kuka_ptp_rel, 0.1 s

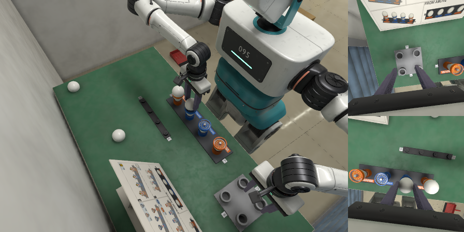R joints 104 26 -98 130 -82 81 -77, 284 -67 123, 0 -1 -100, 0 -100 1, 49. L joints 92 83 -84 125 -85 97 -138, 340 360 147, 0 0 -100, 0 -100 0, 64. Torso joints 359. Base. Camera 639 329 848, -30 -44 -85, -84 54 1

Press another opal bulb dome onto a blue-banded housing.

R: PTP_REL {A1 -0.42, A2 -0.12, A3 -0.43, A4 0.00, A5 -0.68, A6 -0.25, A7 0.15}
R: GRIP(39.3)
